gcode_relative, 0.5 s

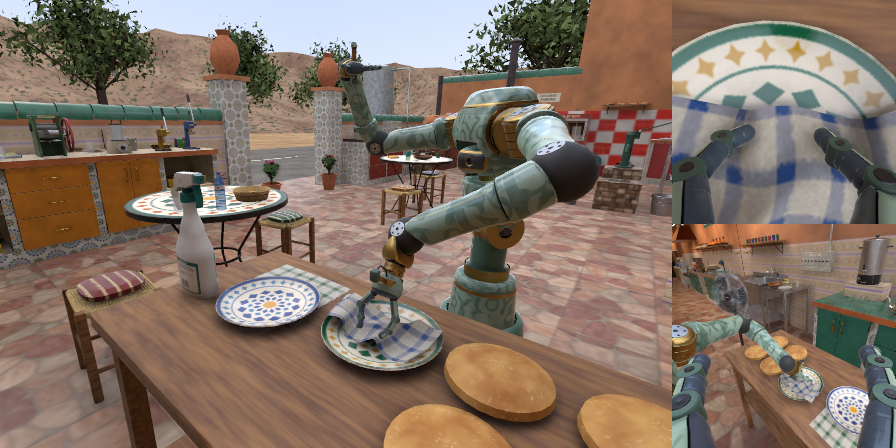R 367 -91 1307, -8 99 -7, 100 8 2, 83, tips 0 -50 96, 0 49 97. L 406 377 831, 41 39 -82, 69 -72 0, 34, tips 0 23 96, 0 -22 96. Camera 509 889 1167, -8 -96 -28, -100 8 0

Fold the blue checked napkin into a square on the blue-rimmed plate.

T2 G91 G1 X0.2 Y-0.2 Z-14.2 A0.0 B0.0 C0.0 S35.2
